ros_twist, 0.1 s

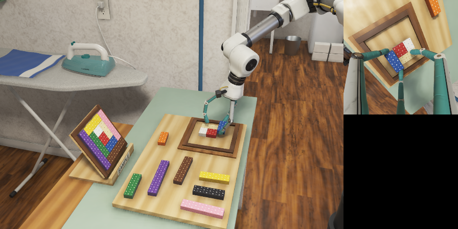R 401 -403 73, 28 -4 -96, 33 -94 13, 73, tips 0 -45 199, 33 19 199, -39 23 200. Base. Camera 421 666 801, 12 -83 -54, -99 -12 -4

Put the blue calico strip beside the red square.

twist: {linear: {x: -0.007, y: 0.005, z: -0.035}, angular: {x: 0.00, y: 0.00, z: 0.00}}
gripper: {position: 0.057}
thumb: {thumb_x: 0.000, thumb_y: 0.000, thumb_z: 0.000}
index: {index_x: 0.000, index_y: 0.000, index_z: 0.000}
middle: {middle_x: 0.000, middle_y: 0.000, middle_z: 0.000}
cmd_vel: {linear: {x: 0.000, y: 0.000}, angular: {z: 0.00}}
